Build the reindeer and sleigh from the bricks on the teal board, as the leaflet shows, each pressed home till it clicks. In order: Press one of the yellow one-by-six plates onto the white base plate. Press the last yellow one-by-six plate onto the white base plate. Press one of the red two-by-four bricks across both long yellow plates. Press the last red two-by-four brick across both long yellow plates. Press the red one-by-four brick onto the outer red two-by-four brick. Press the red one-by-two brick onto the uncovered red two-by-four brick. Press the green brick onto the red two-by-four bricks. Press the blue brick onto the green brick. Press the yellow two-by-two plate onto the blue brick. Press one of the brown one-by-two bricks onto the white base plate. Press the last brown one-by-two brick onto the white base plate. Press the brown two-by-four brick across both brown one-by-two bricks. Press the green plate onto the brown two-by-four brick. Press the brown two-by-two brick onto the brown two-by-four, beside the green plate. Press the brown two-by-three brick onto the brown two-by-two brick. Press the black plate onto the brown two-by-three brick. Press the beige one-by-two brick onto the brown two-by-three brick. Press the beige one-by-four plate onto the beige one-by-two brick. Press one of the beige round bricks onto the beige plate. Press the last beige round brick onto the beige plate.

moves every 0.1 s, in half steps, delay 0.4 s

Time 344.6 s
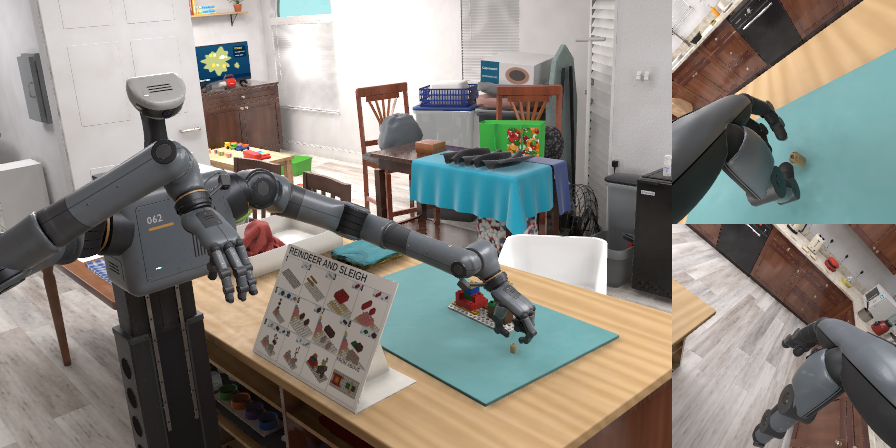C518 R444622537500600500563500422096t517487622i529606623m506607625r482607621e349602526 L594712638500600500423500564016t517476607i526431609m506456575r487460567e499647697

L500528500
L500516500498500500500
hold
L500498502500500500500
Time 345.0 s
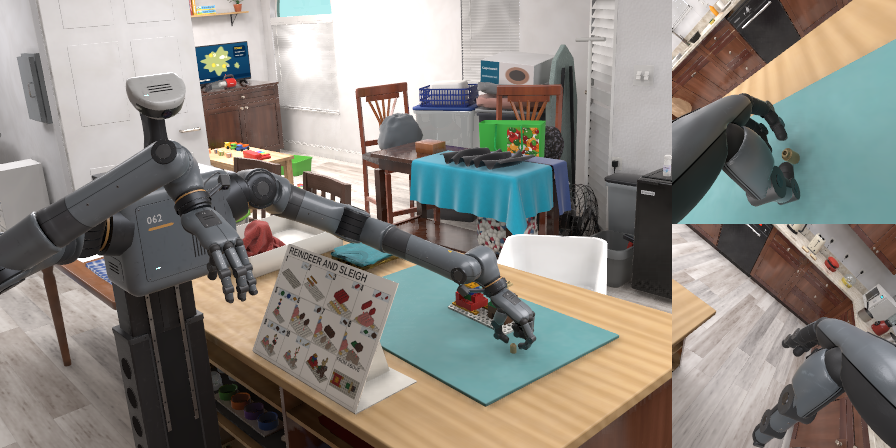C518 R445622537500600500563500422096t517487622i529606623m506607625r482607621e349602526 L594718638500600500423500564016t517476607i526431609m506456575r487460567e499649695

hold
L500500500
hold
Lt500495500i499505500
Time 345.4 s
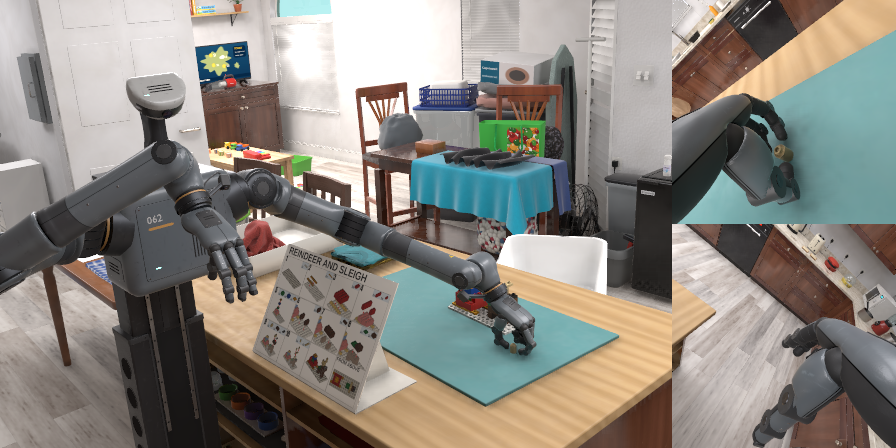C518 R444622537500600500563500422096t517487622i529606623m506607625r482607621e349602526 L594720638500600500423500564016t517476607i526431609m506456575r487460567e499650694

hold
Li499505500
Li499505500
Lt500499500i499505500
Lt500498500i499505500
Lt500497500i499505499
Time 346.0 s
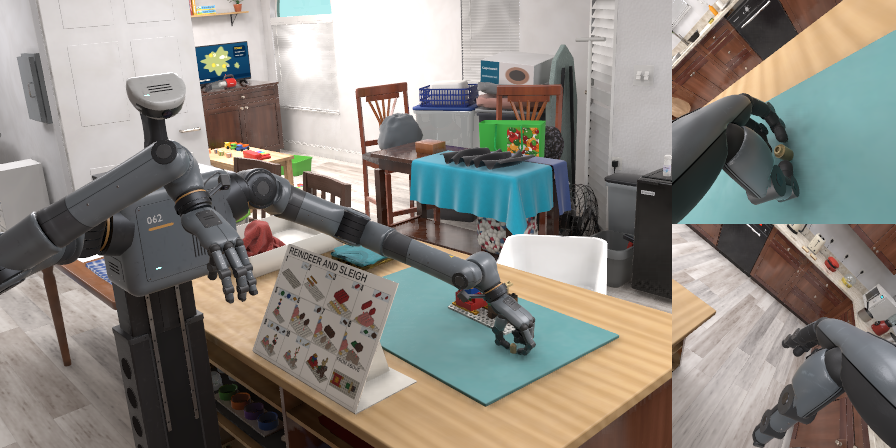C518 R444622537500600500563500422096t517487622i529606623m506607625r482607621e349602526 L594720638500600500423500564011t517473607i526435609m506456575r487460567e499650694

Lt500497500i500503500
Lt501496498i500505497m500500499r500500499
Lt502490495i499510493m500500497r500500497
Lt503485493i499515490
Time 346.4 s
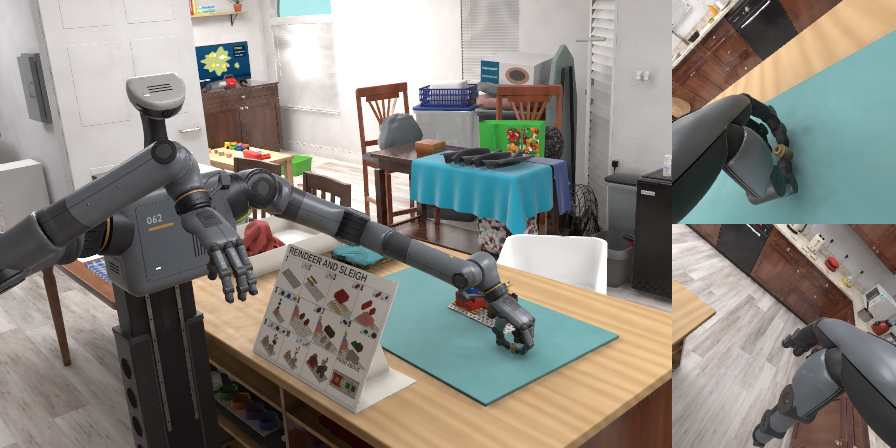C518 R444622537500600500563500422096t517487622i529606623m506607625r482607621e349602526 L594720638500600500423500564005t517470608i525441609m506456575r487460567e499650694

Lm500500497r500500497
Lt503484493i499516490m500500497r500500497
Lm500500497r500500497
Lm500500497r500500497
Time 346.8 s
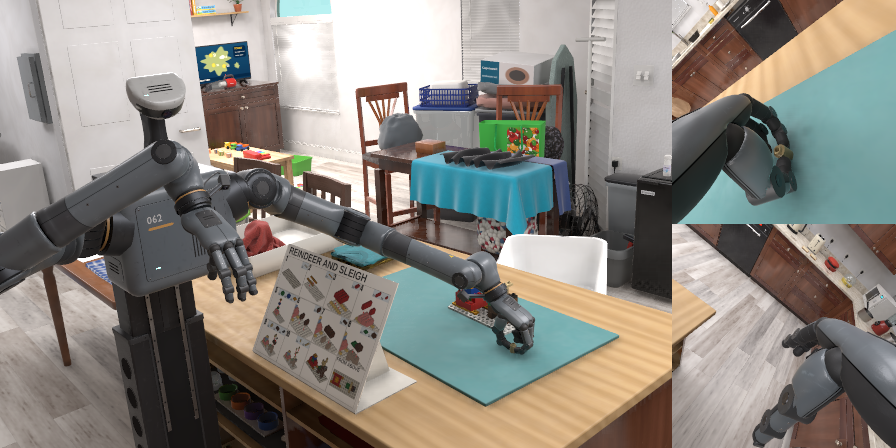C518 R444622537500600500563500422096t517487622i529606623m506607625r482607621e349602526 L594720638500600500423500564003t517469607i525443609m506456573r487460565e499650694

hold
Lm500500497r500499497
hold
L500492500m500500497r500499498
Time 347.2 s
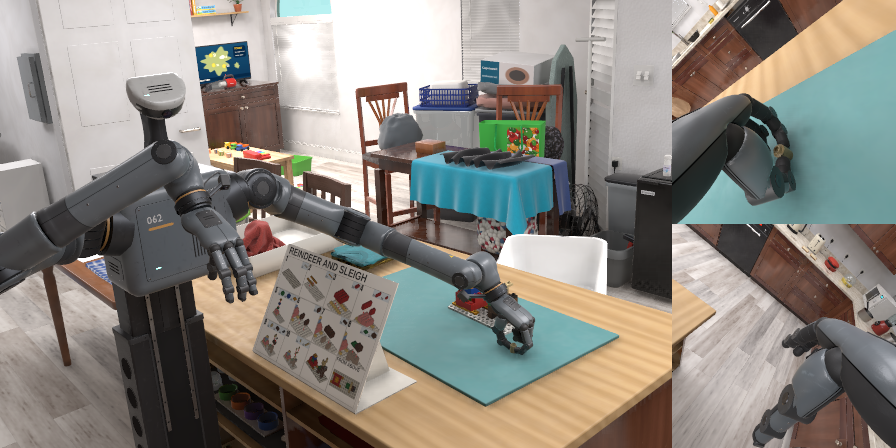C518 R444622537500600500563500422096t517487622i529606623m506607625r482607621e349602526 L594720638500600500423500564002t516468607i525443609m506456569r487460561e499650694

L500478500
L502458504502498500500
L501438508500496500500m500499499r500499499
L502422520500494500500
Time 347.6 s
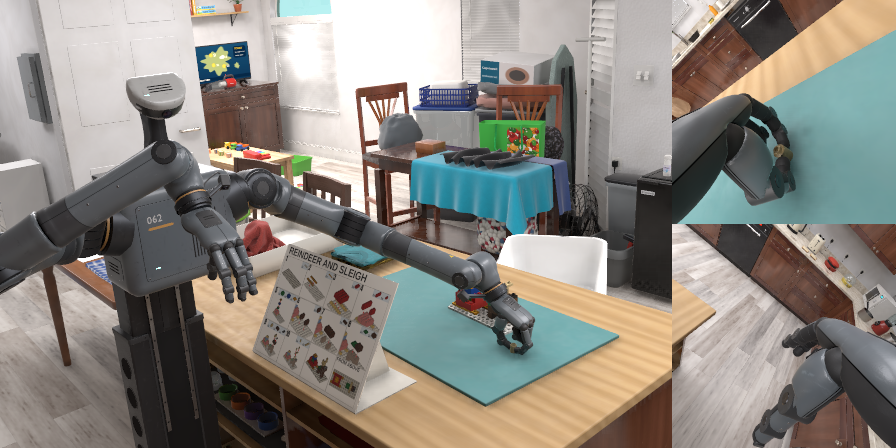C518 R444622537500600500563500422096t517487622i529606623m506607625r482607621e349602526 L594720638500600500423500564002t516468607i525443609m506456566r487459558e499650694

L505412535500494502500
L509414553500492502500
L513424570500490500500
L516438582500490500500
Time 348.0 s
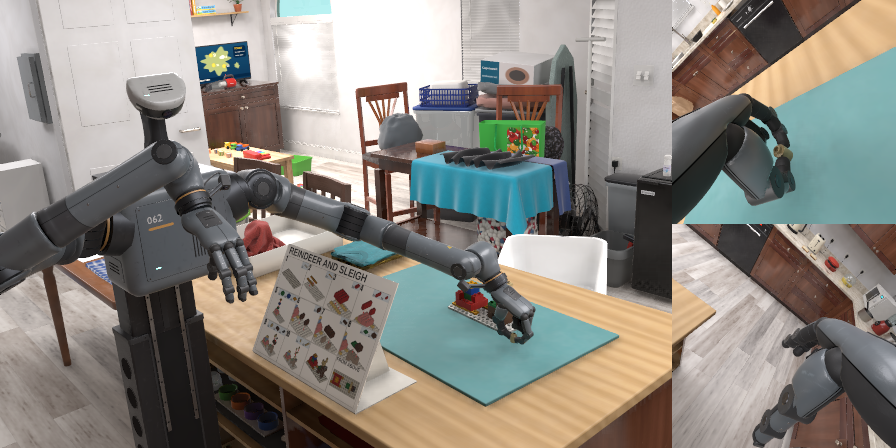C518 R445622537500600501563500422096t517487622i529606623m506607625r482607621e349602526 L594709640500600500422500562003t516468607i525443609m506455564r486458557e499645700

L515454590500490502500e490460537
L517468594500490502500
L517482596500490500500
L516498588500492500500
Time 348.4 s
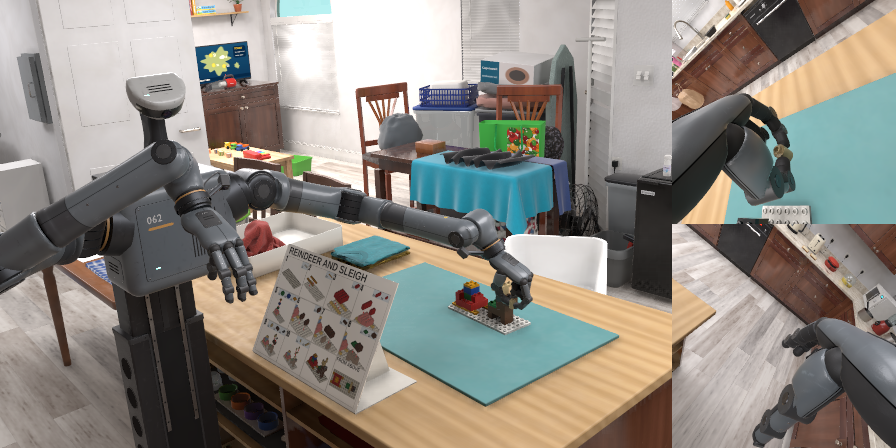C518 R444622537500600501563500423096t517487622i529606623m506607625r482607621e349602526 L597691653500600500418500557003t516468607i525443609m506455563r486457556e497636709

L513512572500492500500
L509518549
L503524526502496500500
L501518510
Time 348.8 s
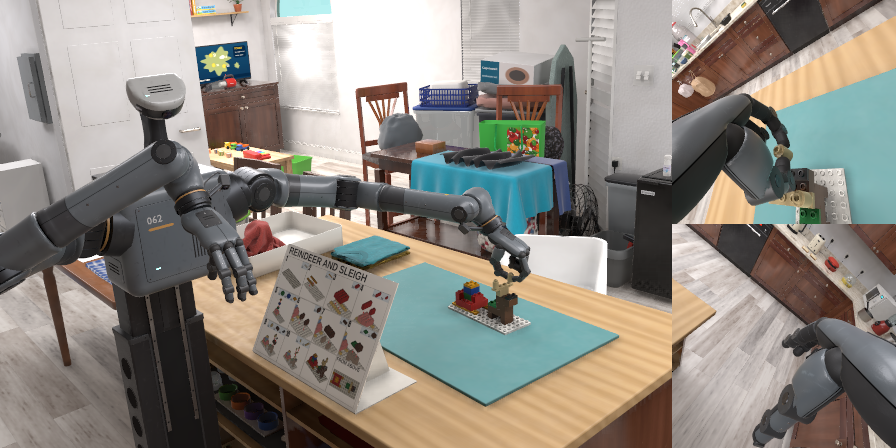C518 R444622537500600501563500423096t517487622i529606623m506607625r482607621e349602526 L600685671500600500414500551003t516468607i525443609m506455563r486457556e495631714

L500508502
hold
hold
L498502498495500493500
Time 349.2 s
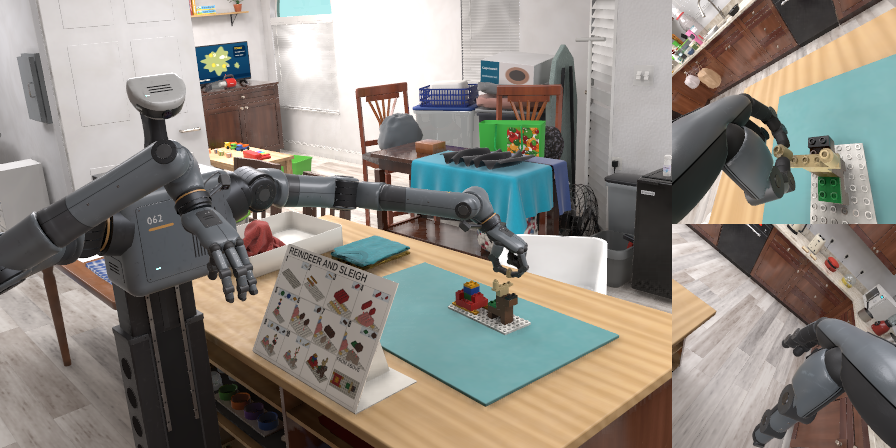C518 R445622537500600500563500423096t517487622i529606623m506607625r482607621e349602526 L602690683499600500412500547003t516468607i525443609m506455563r486457556e494633715

L498504498491500487500
L498504500493500491500
hold
L500502500
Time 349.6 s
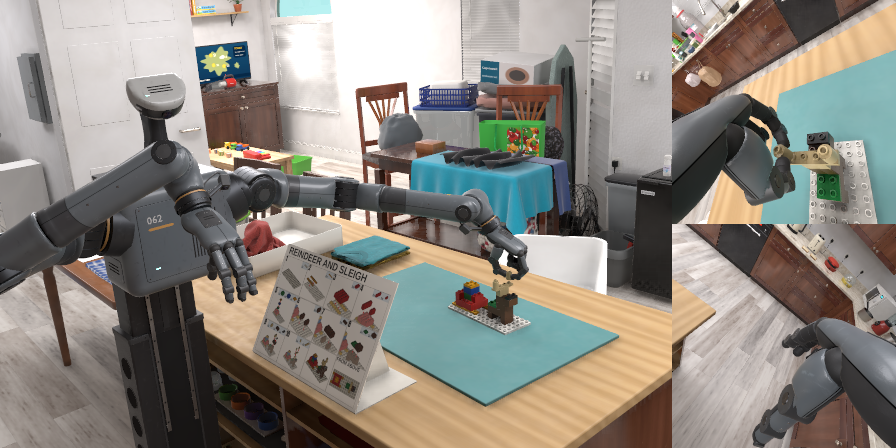C518 R444622537500600500563500422096t517487622i529606623m506607625r482607621e349602526 L602690683500600500412500547003t516468607i525443609m506455563r486457556e495633715

hold
hold
hold
hold
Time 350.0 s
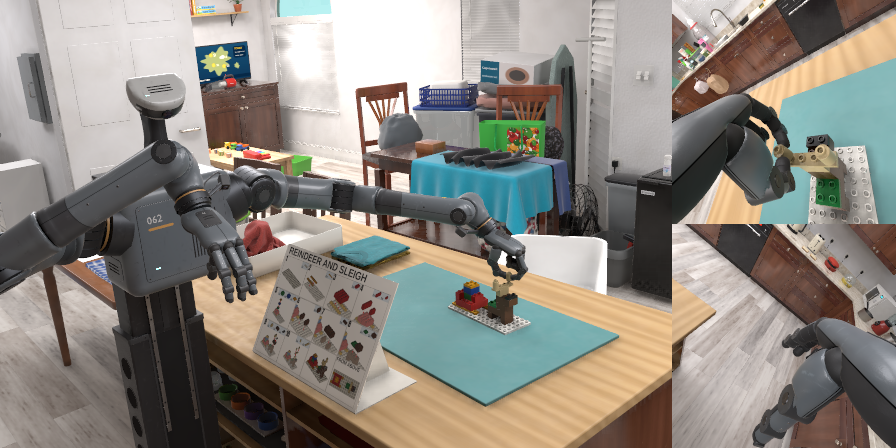C518 R444622537500600500563500422096t517487622i529606623m506607625r482607621e349602526 L602691682506600495412507547003t516468607i525443609m506455563r486457556e492635717

L500500502
L500502502
L500506500
L500506500
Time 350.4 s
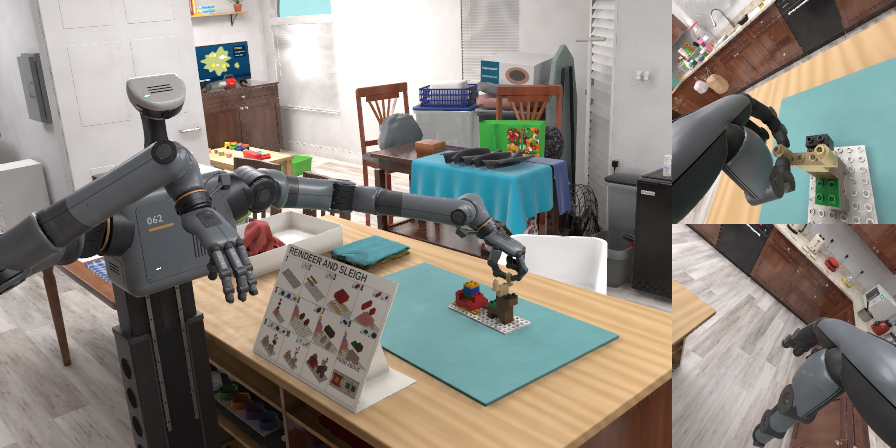C518 R445622537500600500563500422096t517487622i529606623m506607625r482607621e349602526 L602691682506600495412507547003t516468607i525443609m506455563r486457556e492635717

L498504500
L498506500t505486494i499515490
Lt505485493i499516489
L500504500t505484493i499517489
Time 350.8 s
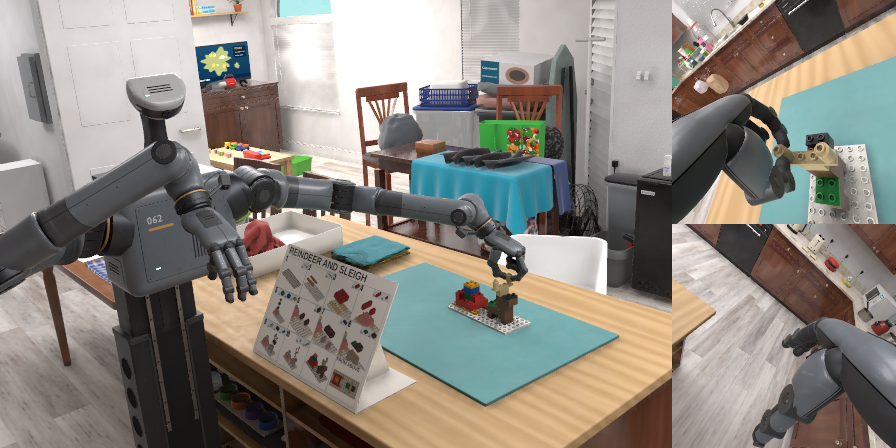C518 R444622537500600500563500422096t517487622i529606623m506607625r482607621e349602526 L602692683506600496412507547003t516468607i525443609m506455563r486457556e492635717

hold
hold
hold
L500506500
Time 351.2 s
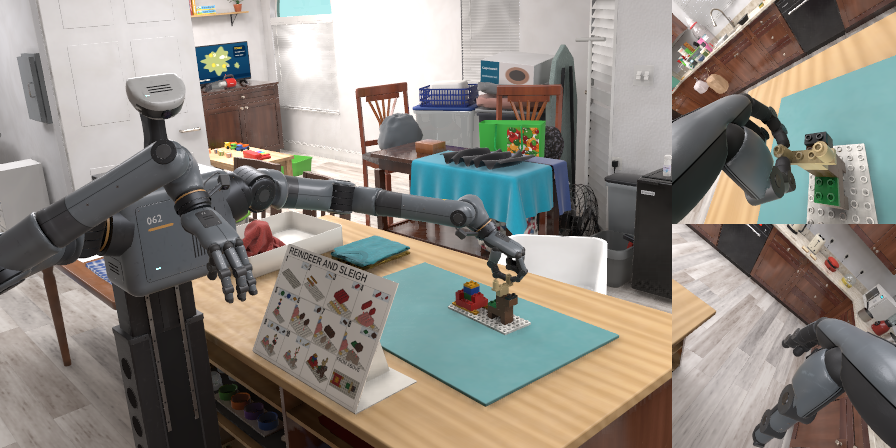C518 R444622537500600500563500422096t517487622i529606623m506607625r482607621e349602526 L602692682506600495412507547003t516468607i525443609m506455563r486457556e492635717

L500508500
hold
L500506500
L500506500
hold
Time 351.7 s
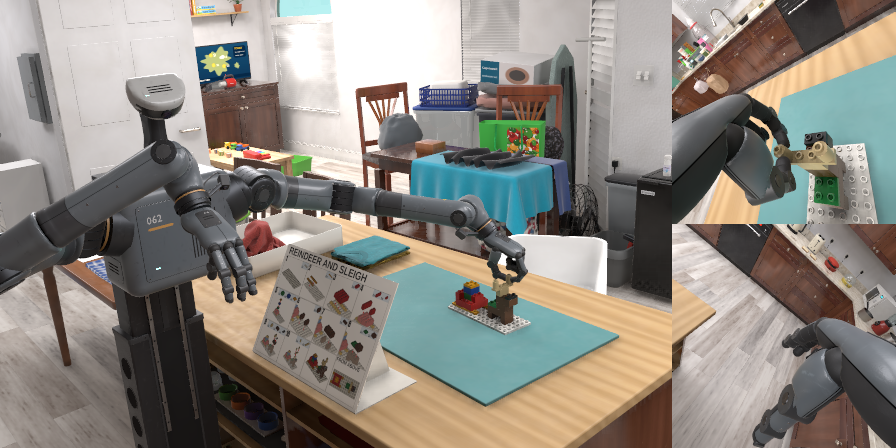C518 R444622537500600500563500422096t517487622i529606623m506607625r482607621e349602526 L602693682506600495412507547003t517468607i525443609m506455563r486457556e492636717

L500508500
hold
L500510500
hold
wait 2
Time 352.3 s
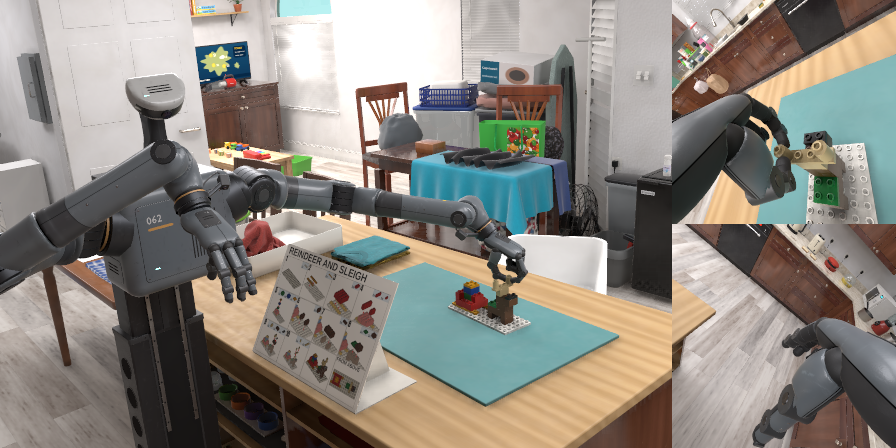C518 R444622537500600500563500423096t517487622i529606623m506607625r482607621e349602526 L602693682506600495412507547003t517468607i525443609m506455563r486457556e492636717

hold
L500506500t502492497i499509495
L500502500t500501500i500501500
L500500500i500499500
L500498500t500502500i500498500
L500484500502500502500t500502500i500497500
L500466500503500506500t500503500i500497500
L492446499505496507500t500508501i501490499m500501504r500501504
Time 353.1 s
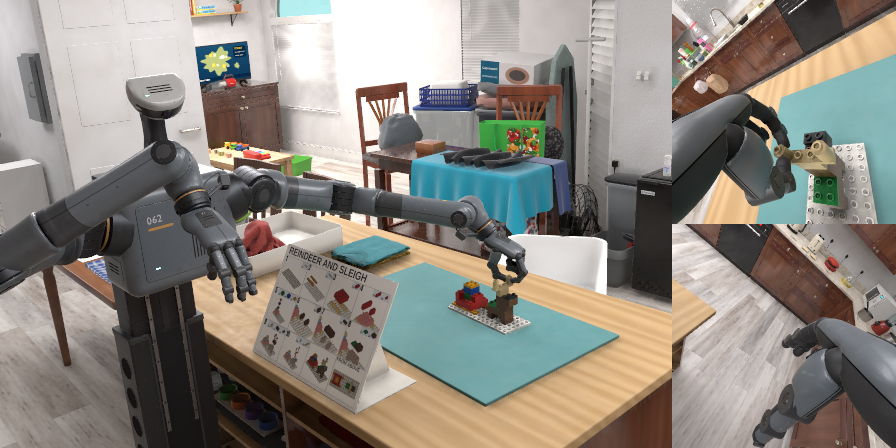C518 R444622537500600500563500422096t517487622i529606623m506607625r482607621e349602526 L602693682506600495412507547004t516470607i525443610m506455563r486457556e492636717

L478436502505490507500t501512500i501486499m500500506r500501505
L447446509503482506500t501508500m500500506r500501505
L418460512502476504500t501503500m500500506r500501505
L404470513502474502500m500501505r500501505
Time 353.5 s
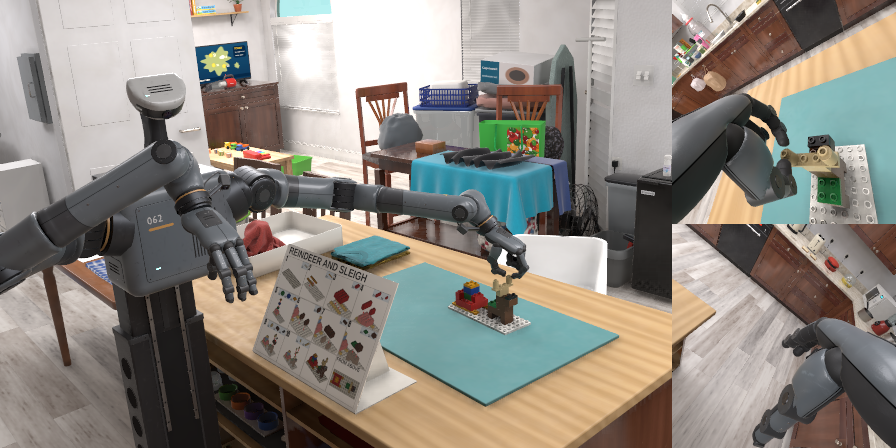C518 R445622537500600500563500422096t517487622i529606623m506607625r482607621e349602526 L601686682502600498411503546011t516474607i525437609m506455564r487458557e493632718

L404478515500472500500m500501504
L404484515500470500500
L404488515500470502500m500500501r500500501
L406492513500472502500e425536525
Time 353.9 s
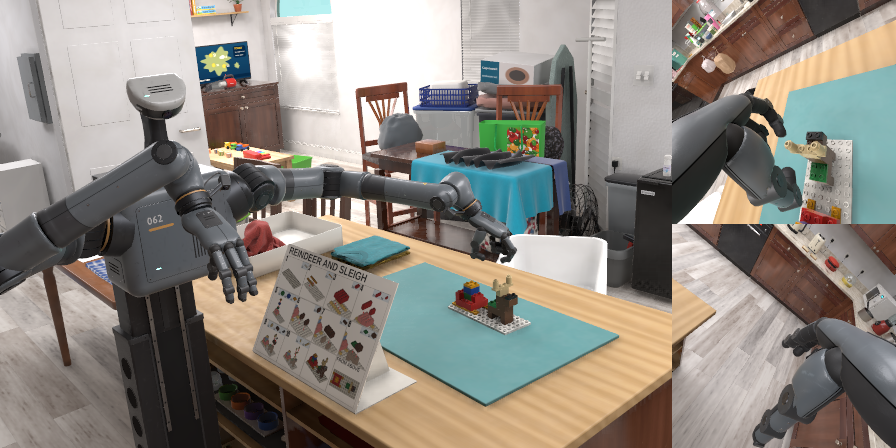C518 R444622537500600501563500422096t517487622i529606623m506607625r482607621e349602526 L588677684500600500406500533024t517482608i526426609m506456572r487459564e485627727

L412498514500474502500e428548515
L424506513500478502500e439544506
L439510508500482502500e450546497
L461514504500488502500e469536493
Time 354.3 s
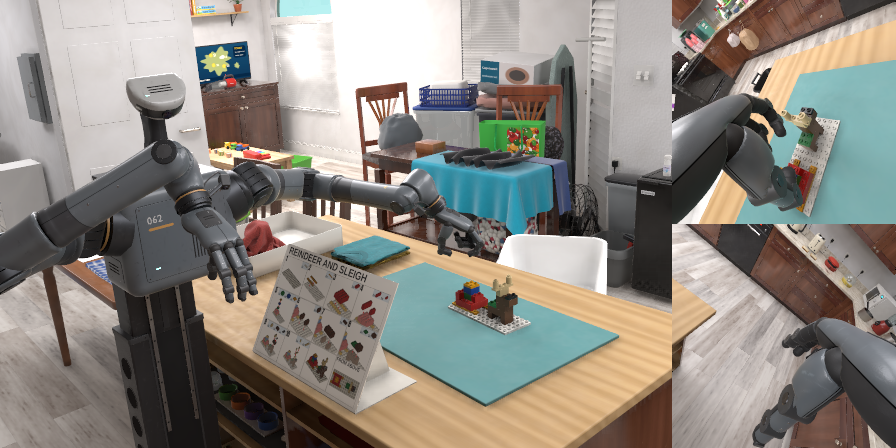C518 R445622537500600501563500423096t517487622i529606623m506607625r482607621e349602526 L564673688501600500400501508024t517481608i526426609m506456575r487460566e463632739

L478518502500492502500
L490514501
hold
hold
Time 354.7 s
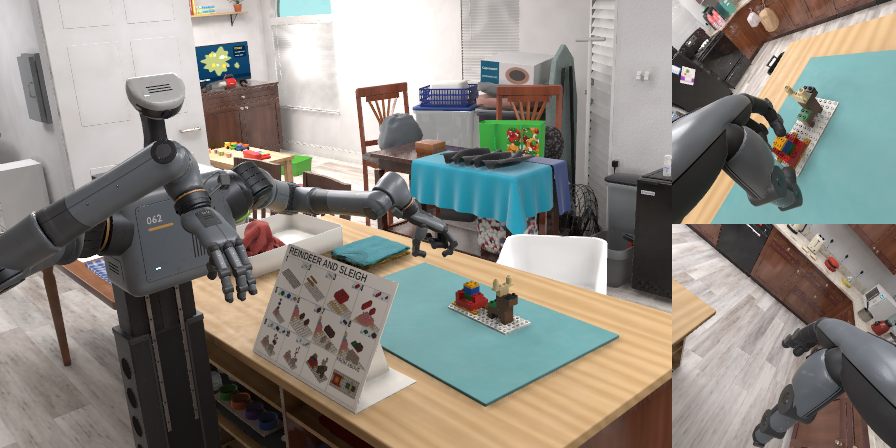C518 R444622537500600500563500423096t517487622i529606623m506607625r482607621e349602526 L551674689501600500400501495024t517481608i526426609m506456575r487460566e453640739

hold
hold
hold
hold
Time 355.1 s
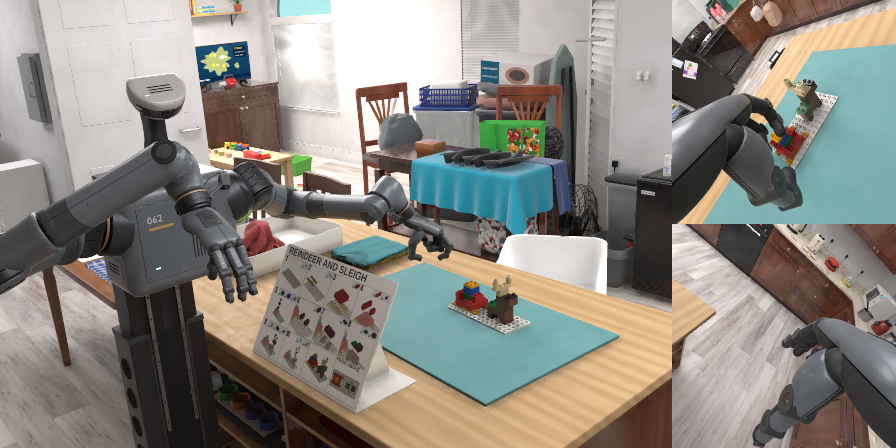C518 R444622537500600500563500422096t517487622i529606623m506607625r482607621e349602526 L550676690500600500400500493024t517481608i526426609m506456575r487460566e450642739

hold
hold
hold
hold
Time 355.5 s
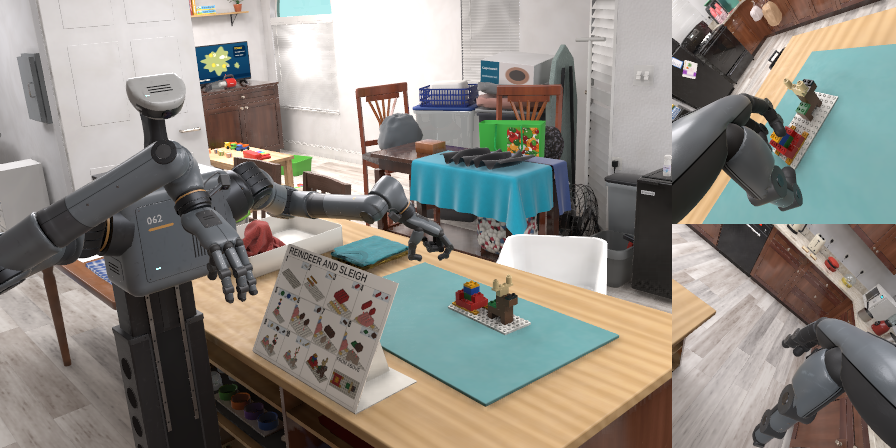C518 R444622537500600500563500422096t517487622i529606623m506607625r482607621e349602526 L550676690500600500400500493024t517481608i526426609m506456575r487460566e450642739

hold
hold
hold
hold
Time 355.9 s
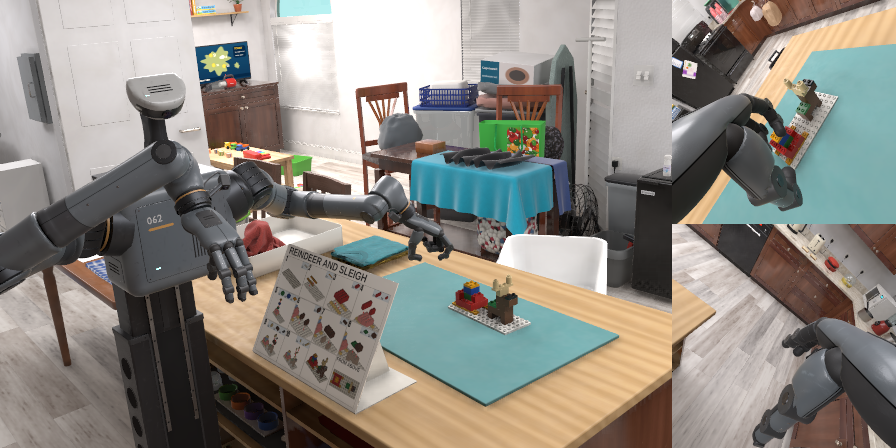C518 R444622537500600500563500422096t517487622i529606623m506607625r482607621e349602526 L550676690500600500400500493024t517481608i526426609m506456575r487460566e450642739

done
